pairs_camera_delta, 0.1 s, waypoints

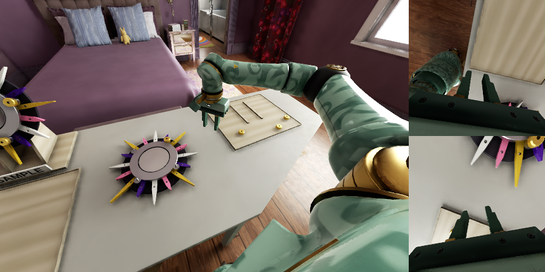R 25 -43 569, 0 69 72, -89 -33 32, 36. L -383 235 199, 1 70 71, -37 -66 65, 24. Base. Head -37 46. Camera 469, 0 -69 -72

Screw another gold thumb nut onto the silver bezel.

R: position x=+80 y=-7 z=+7 rotation rx=-0.2 ry=-28.6 rz=-29.6 | L: position x=+0 y=+0 z=+0 rotation rx=+0.2 ry=-0.2 rz=+0.1 | base forward=+0 left=+0 turn_left=+0.0 | head pan=+0.7 tilt=+0.0
